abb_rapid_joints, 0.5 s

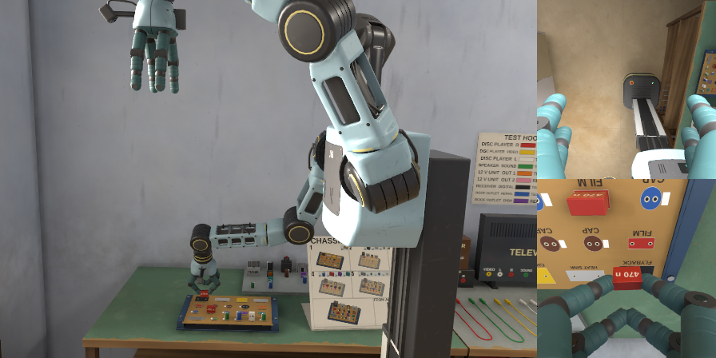R joints 11 23 -2 73 -1 -84 -1, 442 -469 84, -1 -41 -91, 100 -2 0, 19, tips 18 -17 129, 19 19 131, -19 5 126, -19 -5 126. L joints 156 14 -139 56 -28 110 -65, 461 181 730, 0 0 -100, 0 -100 0, 112, tips 19 66 131, 19 -66 131, -19 -66 131, -19 66 131. Torso joints 856. Base. Camera 296 959 702, -4 -99 -17, -100 3 3
T_ROB_R: MoveAbsJ [10.7,23.2,-2.2,73.2,-1.0,-83.6,-0.7], vmax, fine, tool0;
T_ROB_R: g_MoveTo 19.4;
T_ROB_R: Set_thumb [18.1,-16.9,129.2];
T_ROB_R: Set_index [18.6,18.8,130.6];
T_ROB_R: Set_middle [-18.6,4.6,125.7];
T_ROB_R: Set_ring [-18.6,-4.5,125.6];
T_ROB_L: MoveAbsJ [155.7,14.0,-139.5,56.3,-27.7,110.4,-65.4], vmax, fine, tool0;
T_ROB_L: g_MoveTo 111.7;
T_ROB_L: Set_thumb [18.6,66.1,131.0];
T_ROB_L: Set_index [18.6,-66.1,131.0];
T_ROB_L: Set_middle [-18.6,-66.1,131.0];
T_ROB_L: Set_ring [-18.6,66.1,131.0];
Set_torso [855.9];
Set_base [0.0,0.0,0.0];

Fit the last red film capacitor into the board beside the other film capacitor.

T_ROB_R: MoveAbsJ [14.1,20.6,-4.7,70.9,-2.9,-84.6,1.0], vmax, fine, tool0;
T_ROB_R: g_MoveTo 4.5;
T_ROB_R: Set_thumb [18.3,16.8,108.5];
T_ROB_R: Set_index [18.6,-31.2,89.6];
T_ROB_R: Set_middle [-18.6,-28.4,96.3];
T_ROB_R: Set_ring [-18.6,28.5,96.3];
T_ROB_L: MoveAbsJ [155.8,14.1,-139.5,56.4,-27.7,110.4,-65.3], vmax, fine, tool0;
